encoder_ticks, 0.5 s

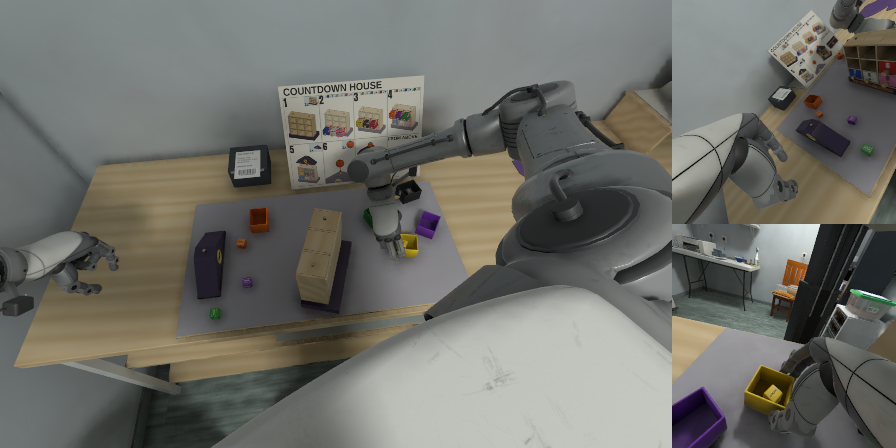R joints 42 64 -77 95 102 -84 -101, 385 -422 36, -22 -28 -94, -78 62 0, 45, tips 14 20 134, 26 81 135, 7 81 135, -11 43 68. L joints 69 69 -98 122 41 -28 46, 573 189 212, 0 0 -100, -67 74 0, 17, tips 15 -27 134, 16 -74 135, 7 -47 80, -11 -44 71. Torso joints 870. Base. Head -33 55. Camera 116 -40 757, 47 -31 -82, -55 -84 0
2530,2771,1168,3128,3213,1095,896,45,14,20,134,26,81,135,7,81,135,-11,43,68,2838,2837,928,3432,2519,1725,2570,17,15,-27,134,16,-74,135,7,-47,80,-11,-44,71,870,0,0,2048,1669,2675

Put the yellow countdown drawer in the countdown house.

2561,2801,1186,3188,3241,1060,946,30,15,43,129,24,69,133,7,69,132,-11,45,63,2838,2838,928,3432,2519,1725,2570,16,15,-27,134,16,-74,135,7,-46,79,-11,-44,71,870,0,0,2048,1669,2675
